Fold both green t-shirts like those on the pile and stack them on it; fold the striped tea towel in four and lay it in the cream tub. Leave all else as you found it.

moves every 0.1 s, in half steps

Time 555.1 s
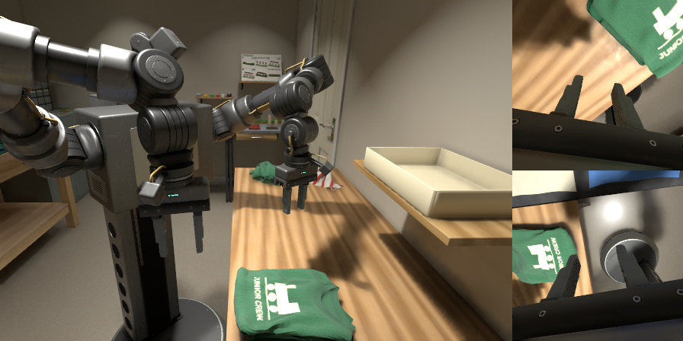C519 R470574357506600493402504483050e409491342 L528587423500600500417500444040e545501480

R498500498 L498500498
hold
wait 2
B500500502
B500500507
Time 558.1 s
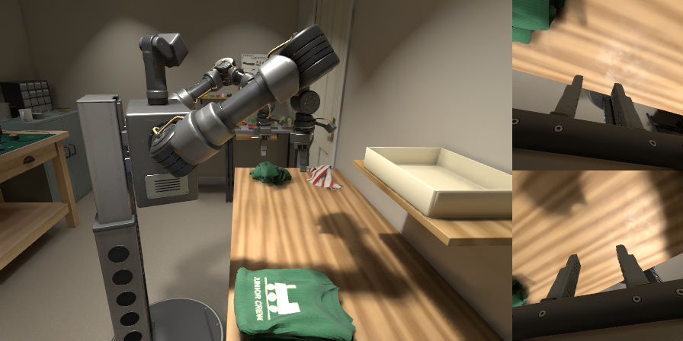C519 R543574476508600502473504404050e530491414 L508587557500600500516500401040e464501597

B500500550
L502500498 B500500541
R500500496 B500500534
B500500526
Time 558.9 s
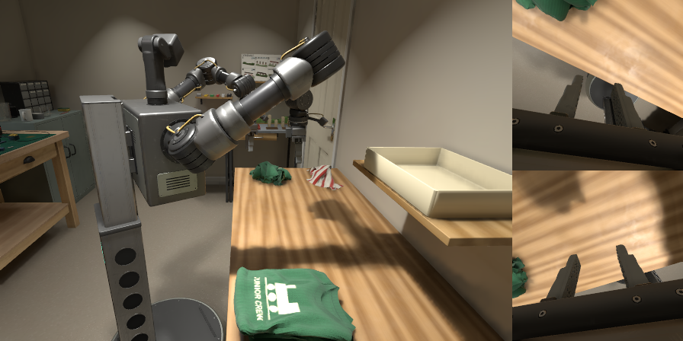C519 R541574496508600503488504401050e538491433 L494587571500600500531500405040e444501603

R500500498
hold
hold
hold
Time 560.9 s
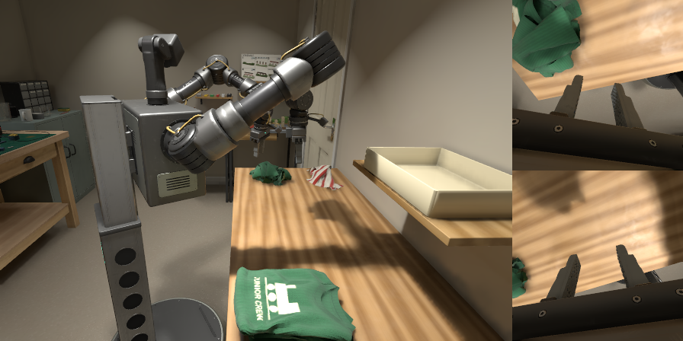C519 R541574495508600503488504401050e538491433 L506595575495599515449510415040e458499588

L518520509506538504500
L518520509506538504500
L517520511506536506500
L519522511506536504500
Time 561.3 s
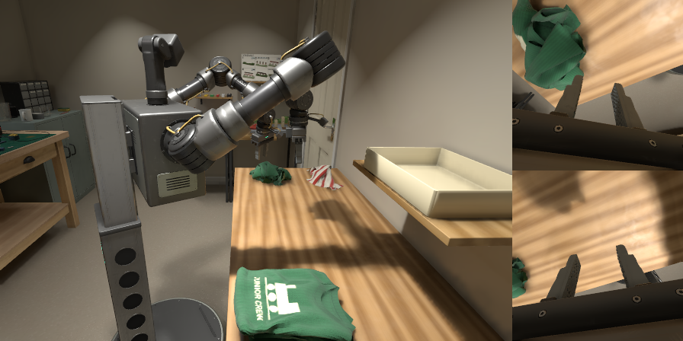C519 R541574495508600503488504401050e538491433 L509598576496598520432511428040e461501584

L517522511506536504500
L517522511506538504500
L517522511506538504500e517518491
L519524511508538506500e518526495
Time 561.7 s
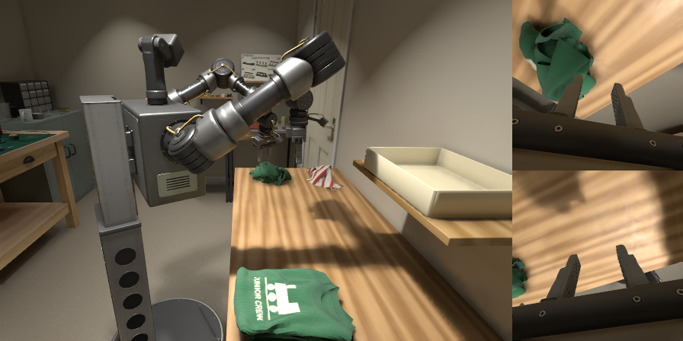C519 R541574495508600503488504401050e538491433 L513603579498597525414511450040e464503582

L517524513508536508500e522534497
L517528515509534511500e523530491
L517532517509534511500
L517536519509534513500
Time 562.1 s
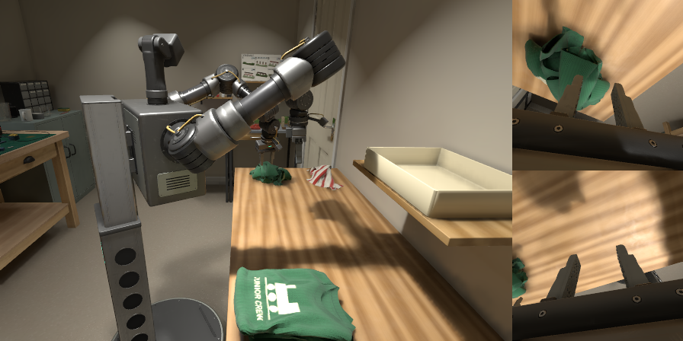C519 R541574496508600503488504401050e538491433 L516607581498595530405508468040e468509580

L517536523509536513500e523534485
L517540523509536513500e520542493
L515540523509534511500e518540495
L511526515506522506500
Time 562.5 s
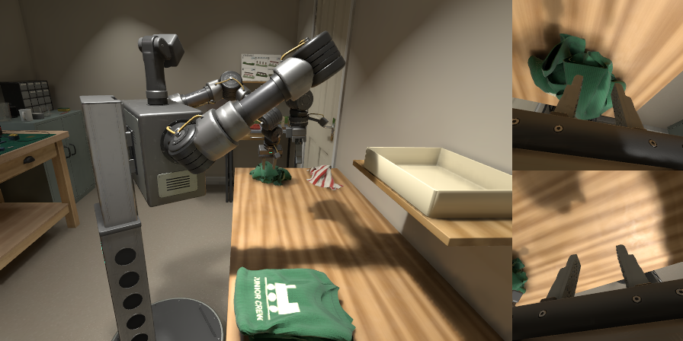C519 R541574496508600503488504401050e538491433 L519616586498593537400500493040e472516578

L506510506
hold
hold
hold
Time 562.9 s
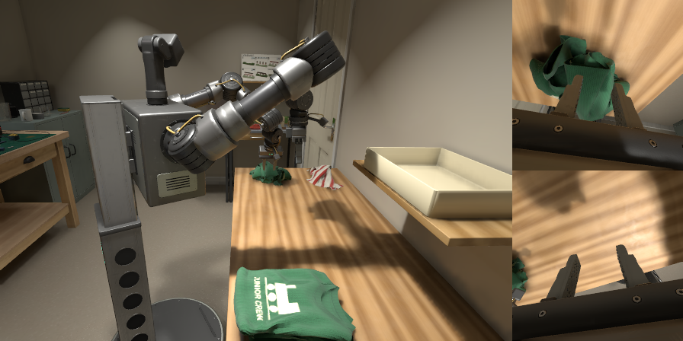C519 R541574495508600503488504401050e538491433 L519616586498593537400500495040e473517578

L500510506
L497520510
L497528512
L497528512502500500500e503528512
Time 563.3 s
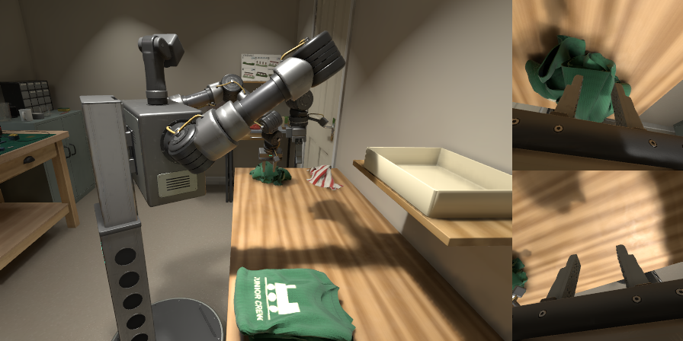C519 R541574495508600503488504401050e538491433 L519619588498593537400500495040e473519579

L497528512e503532514
L497528512e501534518
L497526512
L499524512
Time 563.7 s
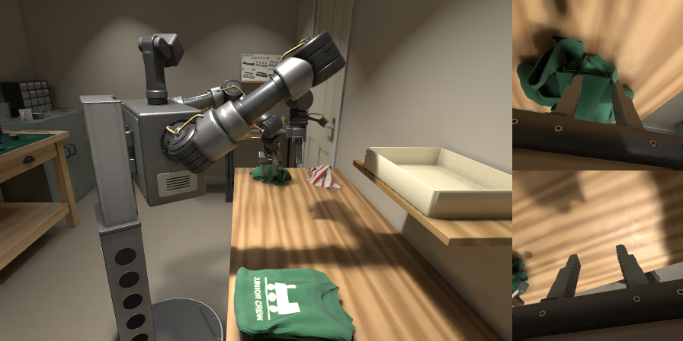C519 R541574495508600503488504401050e538491433 L519625590498593538400500495040e474525582

L500516508
L500508504
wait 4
L500500500500500500492
hold
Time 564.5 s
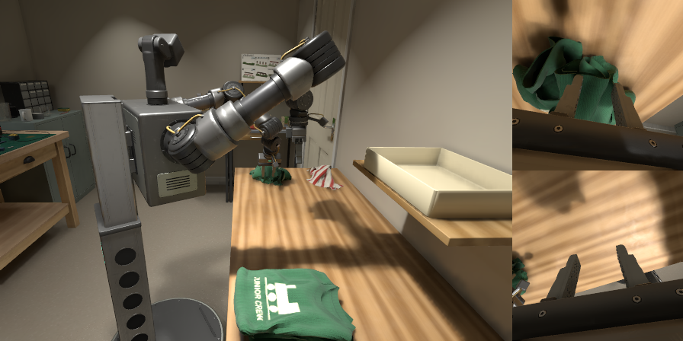C519 R541574495508600503488504401050e538491433 L519627591498593538400500495040e474527582

hold
hold
hold
hold
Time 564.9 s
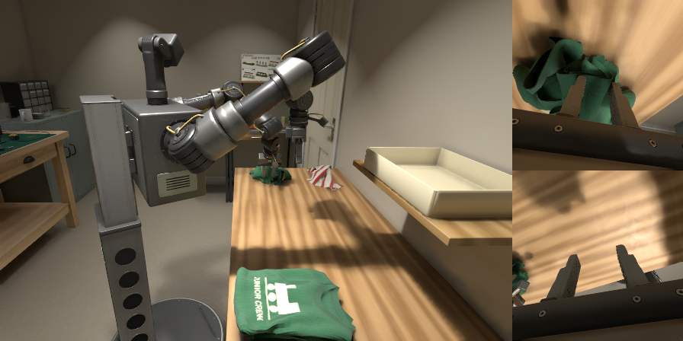C519 R541574495508600503488504401050e538491433 L519627591498593538400500495032e474527582

L500498500500500500494
hold
hold
hold
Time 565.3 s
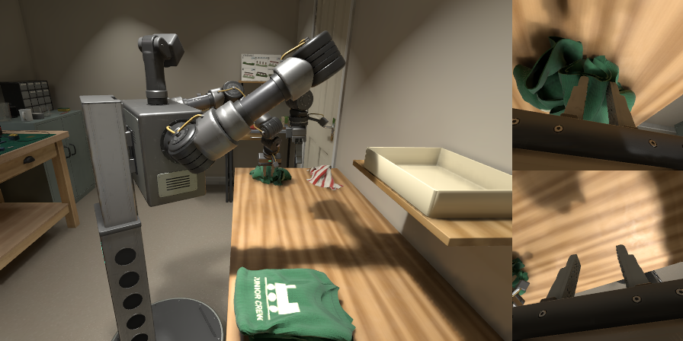C519 R541574495508600503488504401050e538491433 L519626591498593538400500495026e474526582

L500500500500500500493
hold
hold
hold
L498500500500500500494
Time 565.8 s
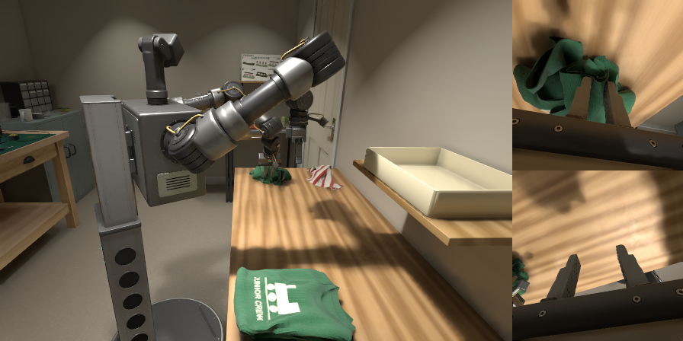C519 R541574495508600503488504401050e538491433 L519626591498593538400500495014e474527582

hold
hold
hold
L500500500500500500495
hold
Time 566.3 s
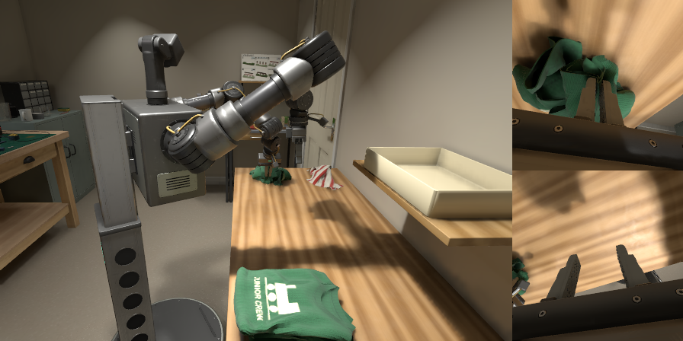C519 R541574495508600503488504401050e538491433 L519626591498593538400500495007e474526582

hold
hold
L500500500500500500495
hold
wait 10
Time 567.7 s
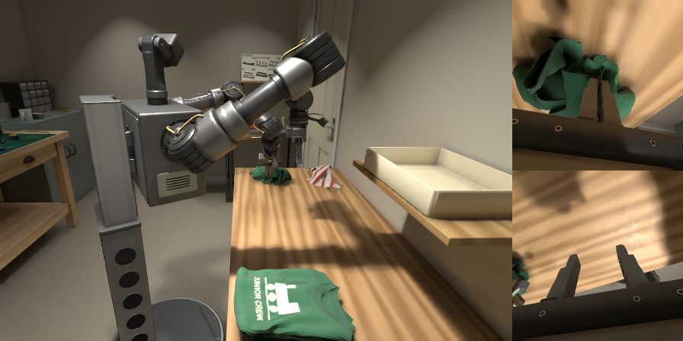C519 R541574495508600503488504401050e538491433 L519627591498593538400500495004e474527582

R498504496500502500500 L500474498498496496500
R496510494502504498500 L502446498496494492500
R495514490502504498500 L502424496495492490500
R495514488502504498500 L500422494495492490500
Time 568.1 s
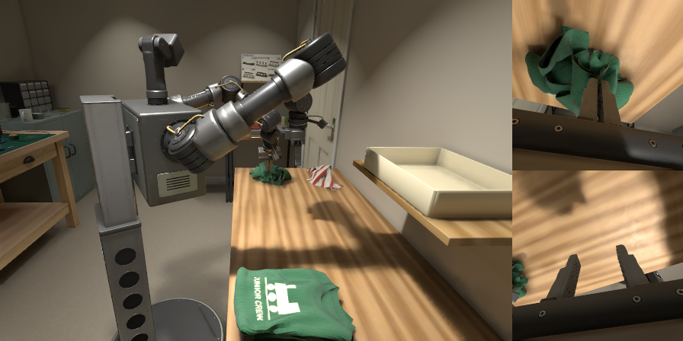C519 R541576494509600504486505401050e539492432 L519617590501593536400505491004e471521584

R497516486502504498500 L502420494495492490500
R499518486504506498500 L502416494495492488500
R499520486506506498500 L504410492493490486500
R499520484506508498500 L503404486491488483500
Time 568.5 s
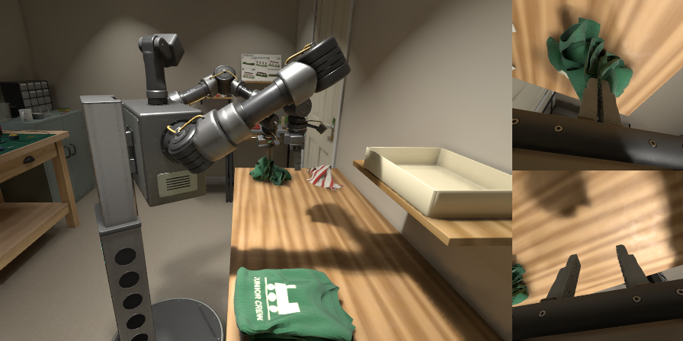C519 R541580492510599507483508402050e540494429 L520601589507594532402513485004e465510587

R499522480508508498500 L503400484491486483500
R501524476508510498500 L503396482491486481500
R501526474508508498500 L505392478491486481500
R501526474508508498500 L505392476491486481500e455430489
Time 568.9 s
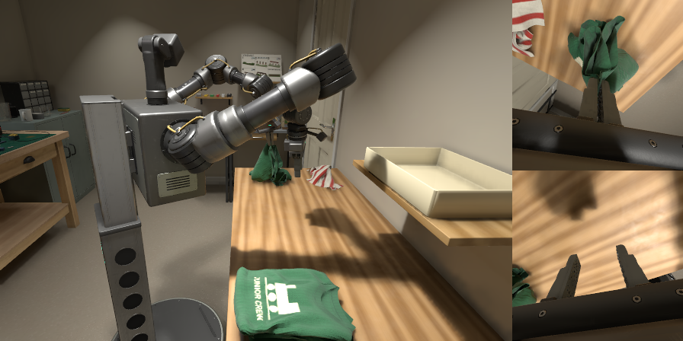C519 R541584487512599511477513404050e542498423 L521581585516595527406523476004e457499589

R501526476508508498500 L506394472491486481500e455426477
R501524476508510498500 L504398472491486481500e457434480
R501524478508510498500 L504404466487486483500e461450488
R501524480508510498500 L506410464485486483500
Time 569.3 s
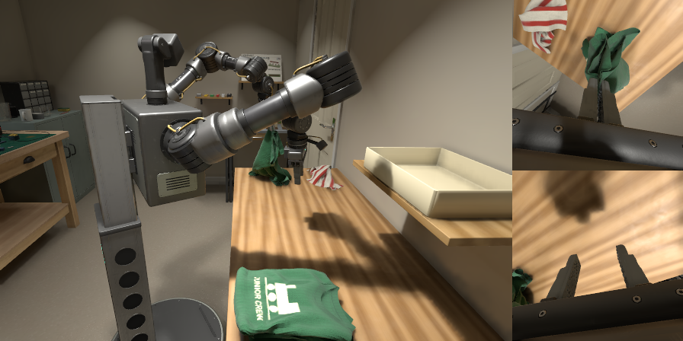C519 R541589483513598516471519406050e544502416 L521562580524594523412531465004e448487586

R501524480510510499500 L506418456483486485500
R501524482512510501500 L507420446483486485500
R501524480512510501500 L510422434481486485500
R499524480512510503500 L510424424481488485500
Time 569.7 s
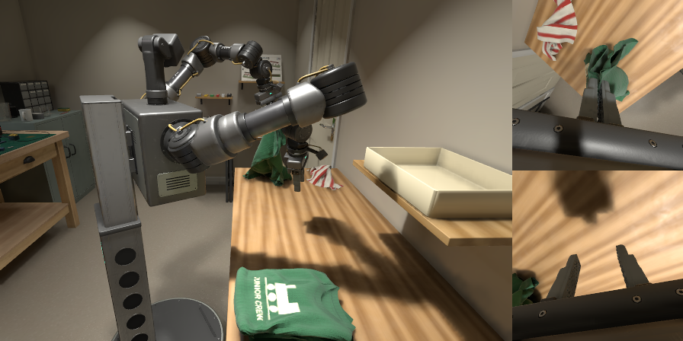C519 R541594479515597522465525410050e546507409 L523547569532594514419535454003e444481584

R499522482512510501500 L511428418479488487500
R499522484512510501500 L511430414479488487500
R501522486512512501500 L513432407479486485500
R501522484512512503500 L513438409481486485500
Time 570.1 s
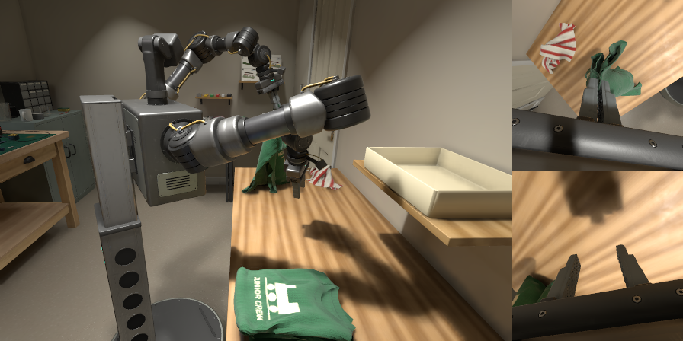C519 R541598477516595528459532415050e546513402 L525534553540592505426535443003e442477579

L508460434486492491500
R500506494504502500500
hold
L500502506
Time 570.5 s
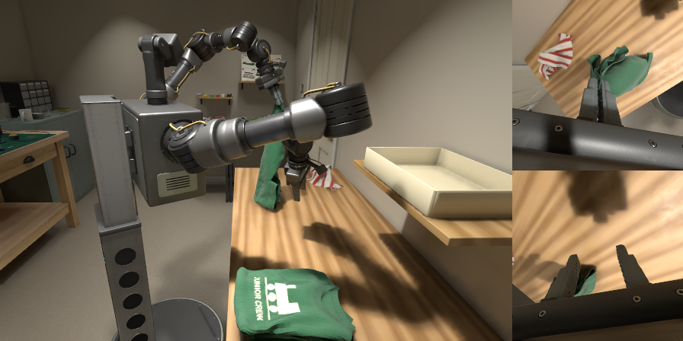C519 R541599475516594530457534417050e546516398 L526531546542591502428534439003e443476576

hold
hold
hold
L500500498
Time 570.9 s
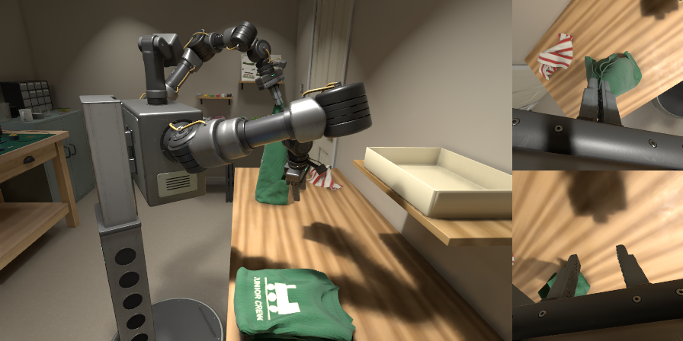C519 R541599475516594530457534416050e546516398 L526531547542591502428534439003e443476576

hold
hold
hold
hold
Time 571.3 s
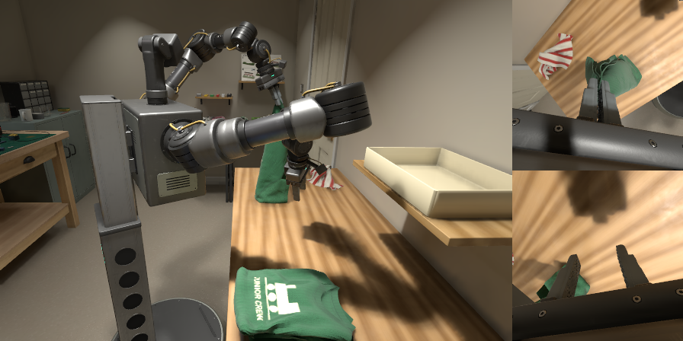C519 R541599475516594530457534416050e546516398 L526531547542591502428534439003e443476576

hold
L500500500500498500500
hold
hold
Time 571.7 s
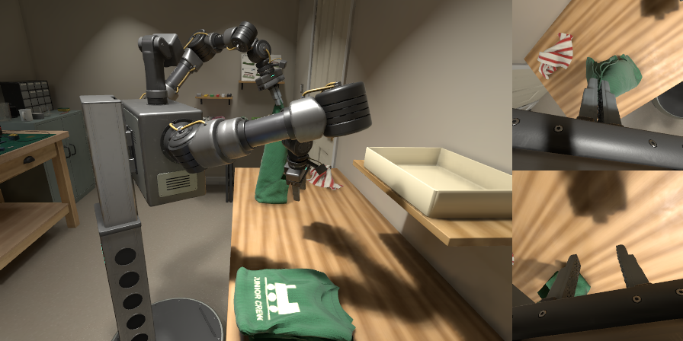C519 R541599475516594530457534416050e546516398 L526531547542591502429534439003e443476576

L500498500
hold
hold
hold
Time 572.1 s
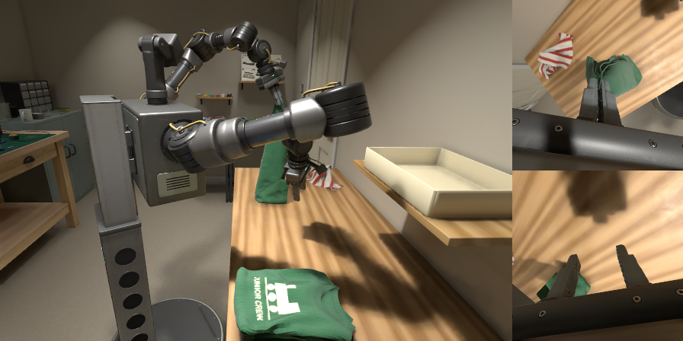C519 R541599475516594530457534416050e546516398 L526531547542591502429534439003e443476576

hold
hold
hold
hold
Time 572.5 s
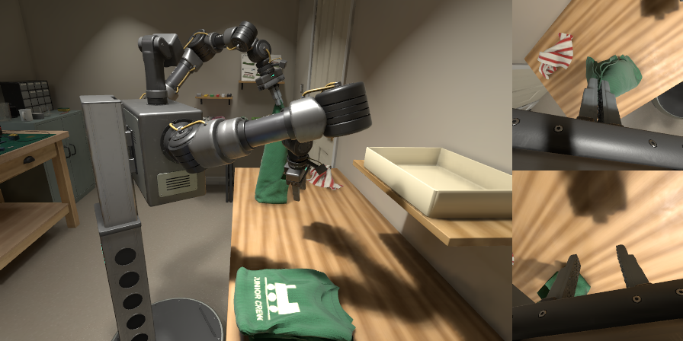C519 R541599475516594530457534416050e546516398 L526531547542591502429534439003e443476576

hold
hold
hold
hold
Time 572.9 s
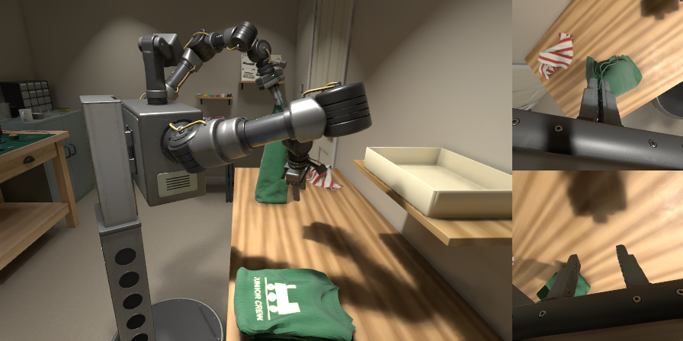C519 R541599475516594530457534416050e546516398 L526531547542591502429534439003e443476576

hold
hold
hold
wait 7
R500490508502488494500 L498500500500506498500
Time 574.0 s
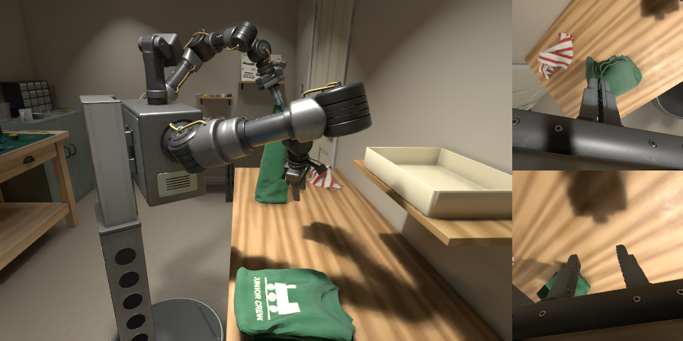C519 R541599475516594530457534416050e546516398 L526531547542591502429534439003e443476576

R499480516505474490500e494494492 L498500500500514498500
R499474520507464486500e491492485 L498500500500518500500
R501472522507462486500 L500498500500518500500
R501472520507462486500 L500498500500516500500
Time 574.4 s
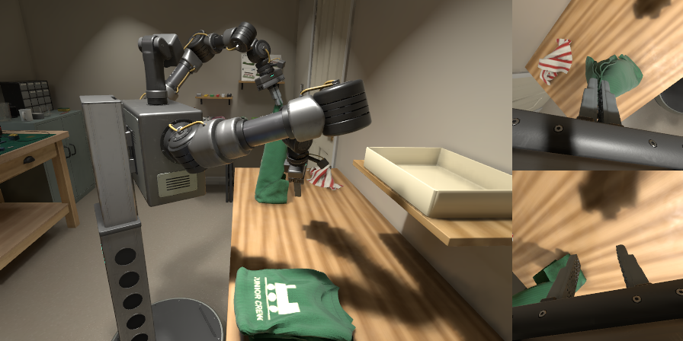C519 R541595479516592537477540411050e545515396 L526531547542591498423535446003e442476578

R501474520507464486500 L500498500500518500500
R501474522507464486500 L500500500500518500500
R499474524509462486500 L500500500500518500500
R499472524509462486500 L500500500500518500500
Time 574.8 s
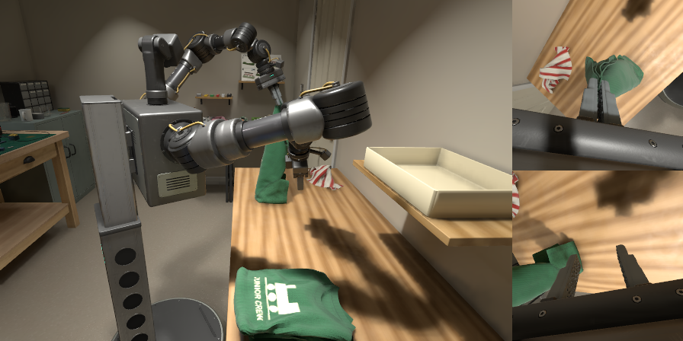C519 R542590483514588544502544410050e544516394 L526531546542591493418535455003e441477580

R499474522507464486500 L498498500500518500500
R501474522507464486500 L498498498500518500500
R501474522507464486500 L498500498500518500500
R499474522507462486500 L500500500500518500500
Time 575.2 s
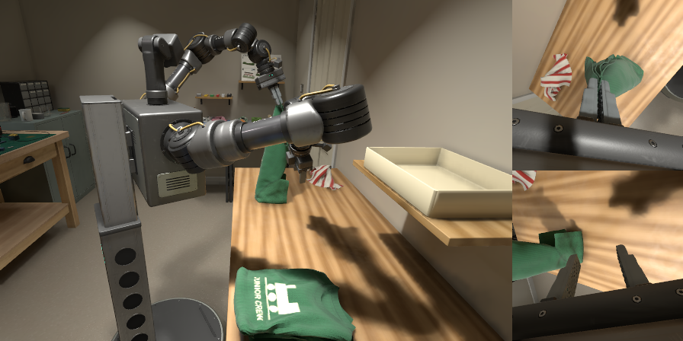C519 R542585487511585551527547416050e544517391 L526531546541591488413535465003e441478581

R499472524507464486500e498500494 L500500500500518500500
R499474524507464486500e498498496 L500500500500518500500
R501474524509464486500e496496496 L498500500500518500500
R499474524509462486500e498500498 L498498500500518500500
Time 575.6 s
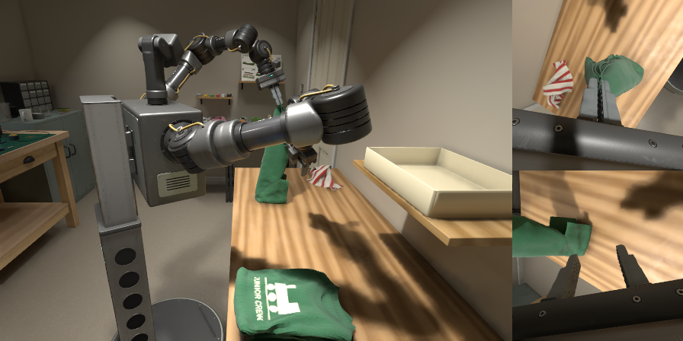C519 R541580491505582557551547428050e543517391 L526531546539591484409535476003e441479583

R499474522507464486500 L498498500500516500500
R499474522507464486500 L500500498500518500500
R499476524509464486500 L500500500500518500500
R501476526511464485500 L500500500500518500500
